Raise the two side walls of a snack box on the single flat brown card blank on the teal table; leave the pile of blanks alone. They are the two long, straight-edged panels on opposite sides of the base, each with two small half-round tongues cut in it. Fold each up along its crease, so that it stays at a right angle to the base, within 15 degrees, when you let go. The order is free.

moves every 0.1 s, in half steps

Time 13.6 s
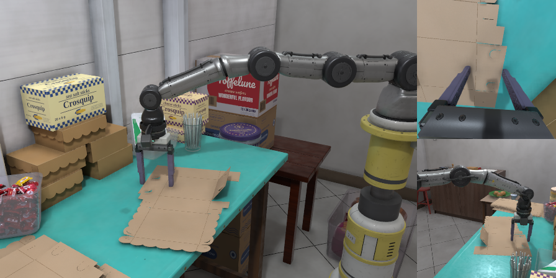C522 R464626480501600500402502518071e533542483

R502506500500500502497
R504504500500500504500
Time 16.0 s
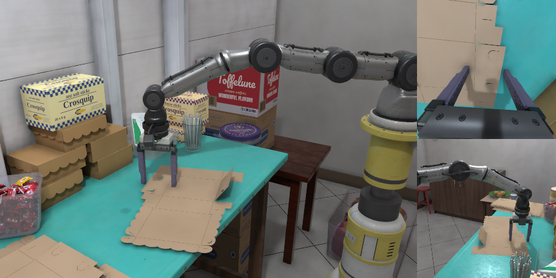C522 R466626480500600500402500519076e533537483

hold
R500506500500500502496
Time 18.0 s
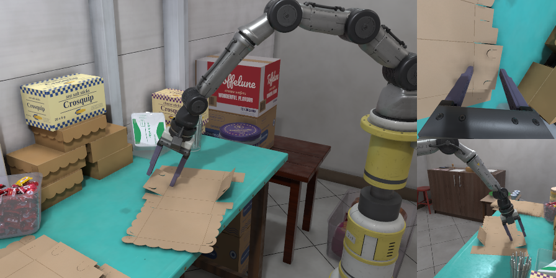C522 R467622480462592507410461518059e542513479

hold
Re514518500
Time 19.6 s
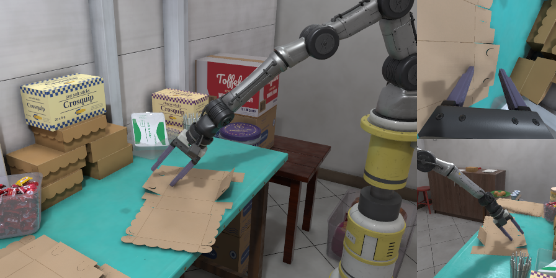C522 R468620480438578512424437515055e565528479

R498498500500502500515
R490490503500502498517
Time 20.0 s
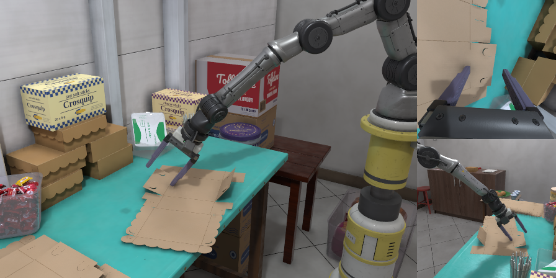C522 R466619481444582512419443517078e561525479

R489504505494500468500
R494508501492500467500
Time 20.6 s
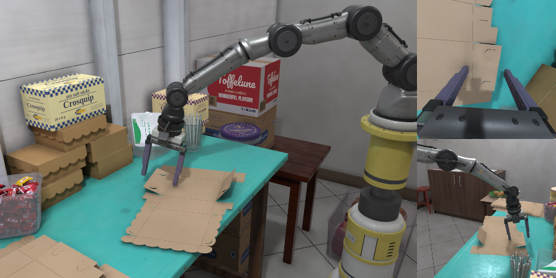C522 R466622481478597505405477520080e544527481

R508516497494498466500
R508518497492500467496
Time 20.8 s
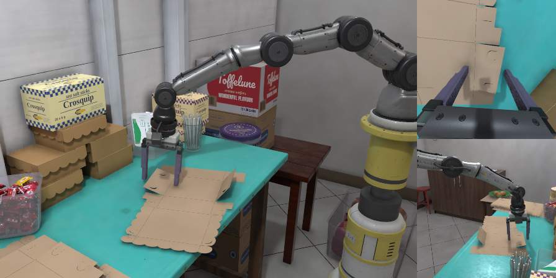C522 R467624480494600501402494520079e540533482

R508516499495500478500
R504514502
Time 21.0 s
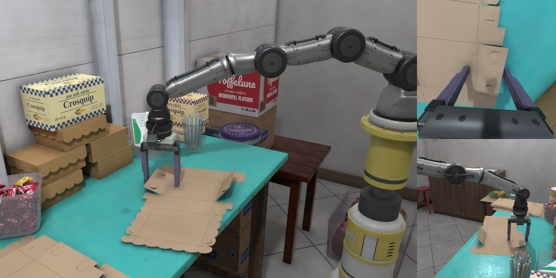C522 R468626480500600500402500520076e537540483

hold
hold
hold
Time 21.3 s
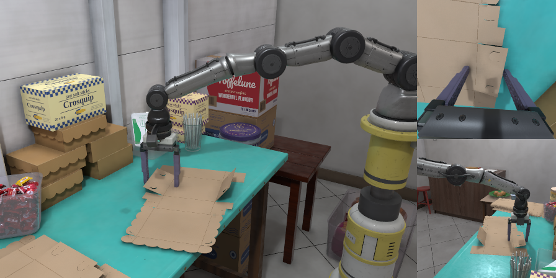C522 R468626480500600500402500520076e537541483

R500506500500502500496
hold
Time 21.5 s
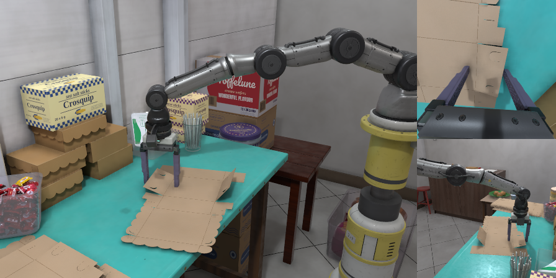C522 R468626480501600500402501520072e537541483

R502504500500500502494
R500500500504500514500
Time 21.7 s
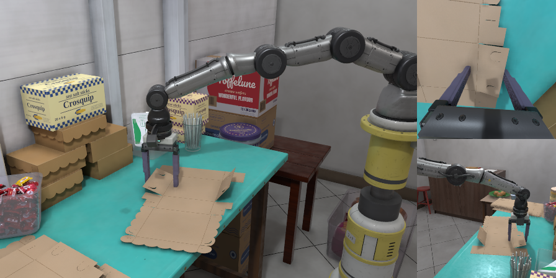C522 R468626480499600500402499520070e537541483

R500496500505500526496
R504494500506500534500
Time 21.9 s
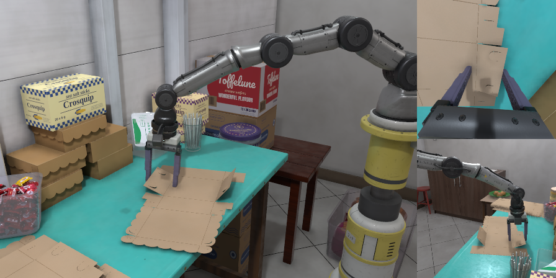C522 R468625480488599502403488520066e540534482

R506492501508500535496
R508494501508500537500
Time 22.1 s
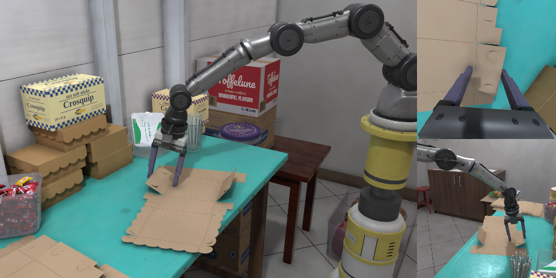C522 R468623480474596505406474520062e545527481

R508494499508500537497
R510494501508500537500
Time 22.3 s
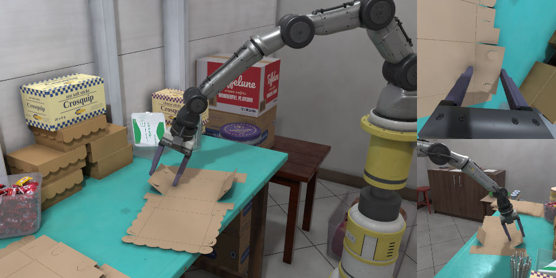C522 R469622480460591509411459519059e551522480

R510496499508500537500
R510498499506500534500
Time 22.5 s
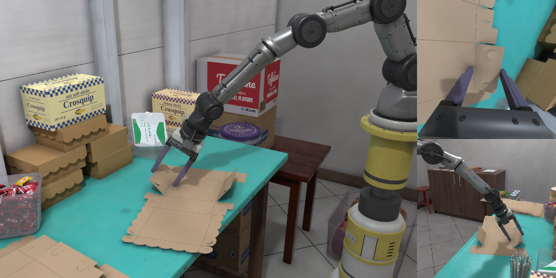C522 R469621480447584511417446517059e557521479

R510500497506500530500
R508502497504500518500
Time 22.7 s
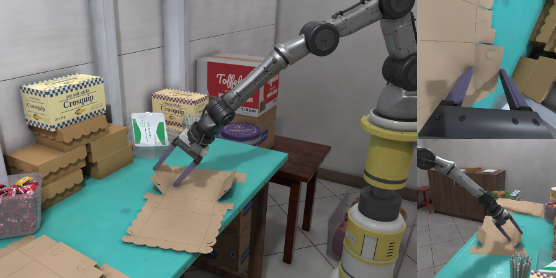C522 R470620480439578513424437516058e565526479

hold
hold
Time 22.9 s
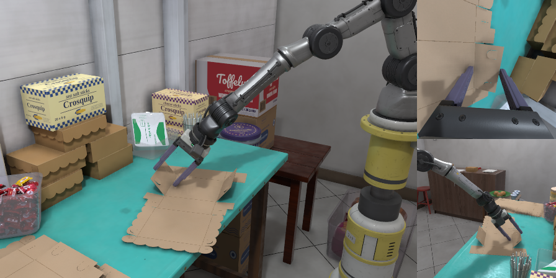C522 R470620480438577513424437516058e567528479

R496508502497502488505
R491508505495504476500
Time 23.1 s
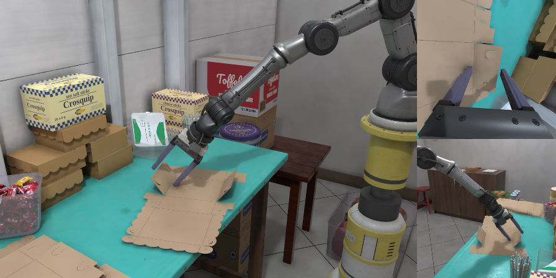C522 R469620480443581512421441517063e564526479

R493510505494504468497e430464502
R495508505494502464493e438482507
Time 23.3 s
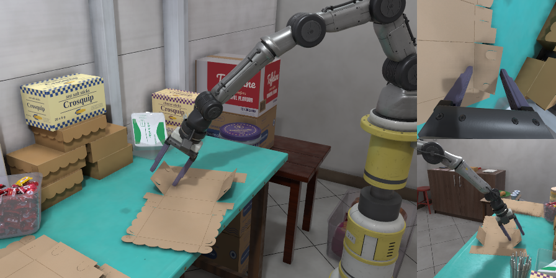C522 R469621480454588511414452519056e557521479

R496508502492500463500
R496508498492500465494
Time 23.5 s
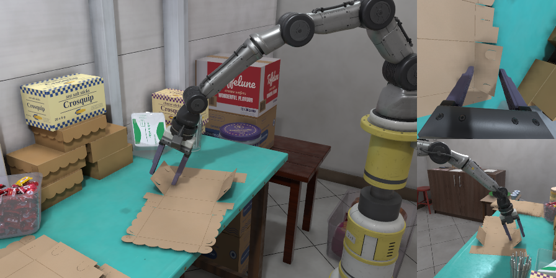C522 R468622481467594508408466521051e550521480

R500512498492500465500
R502512500492500463493
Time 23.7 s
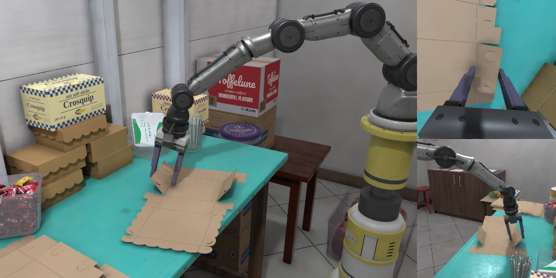C522 R468623480480598505405479522044e546524481

R504512500492500463500
R506512497492500467490
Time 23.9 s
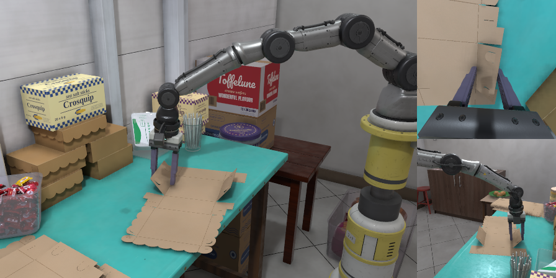C522 R469625480494600502403494522037e541531482

R510508499495500478500
R512506499499500492490
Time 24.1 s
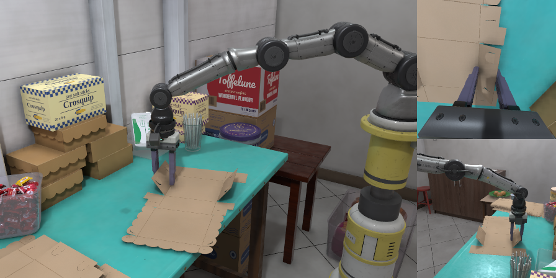C522 R470625480500600500402500522027e538536482

R512502499
R512502499500500500490
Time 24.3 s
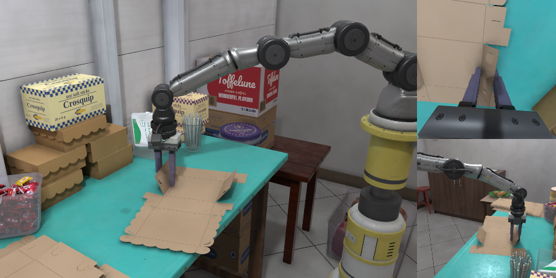C522 R471625480500600500402500522017e538535482

R510498499
R510500497500500504500
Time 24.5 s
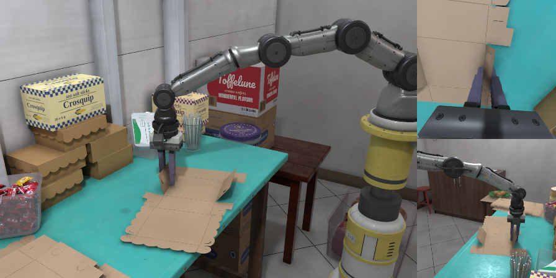C522 R472625480500600500402500522013e539534482

R506498497504500518500
R502496500508500529500
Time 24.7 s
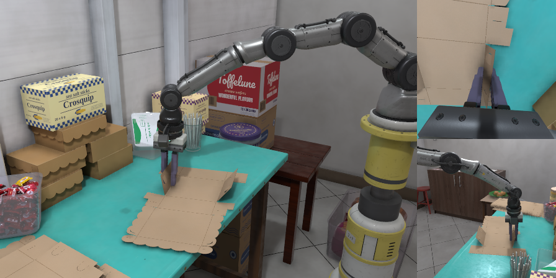C522 R473625479492600502403491522014e541530482

R500494500508500535500
R502494500506500532503
